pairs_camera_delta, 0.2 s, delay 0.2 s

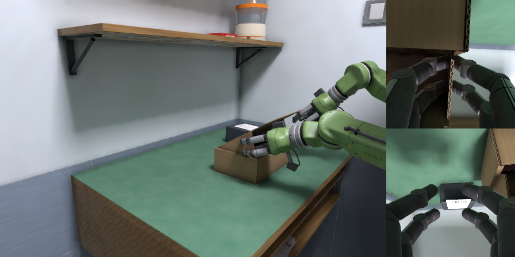R 403 -20 999, -45 57 69, -77 15 -62, 30, tips 18 -23 146, 18 22 146, -18 23 146, -18 -23 147. L 159 53 810, -71 19 68, -65 21 -74, 0, tips 19 7 146, 18 -6 145, -18 -8 146, -18 5 145. Base. Camera 366, 1 -97 -26

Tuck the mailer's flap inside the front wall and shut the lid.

R: position x=+10 y=-72 z=-29 rotation rx=-11.4 ry=-1.6 rz=-6.2 grip=+1 thumb thumb_x=+0 thumb_y=+0 thumb_z=-1 index index_x=+0 index_y=+0 index_z=+0 middle middle_x=+0 middle_y=+0 middle_z=+0 ring ring_x=+0 ring_y=+0 ring_z=+0 | L: position x=+0 y=+2 z=+1 rotation rx=-0.2 ry=+0.1 rz=+0.0 grip=+1 thumb thumb_x=-1 thumb_y=-16 thumb_z=-8 index index_x=-1 index_y=+23 index_z=-13 middle middle_x=-1 middle_y=+21 middle_z=-10 ring ring_x=-1 ring_y=-19 ring_z=-10 | base forward=+0 left=+0 turn_left=+0.0
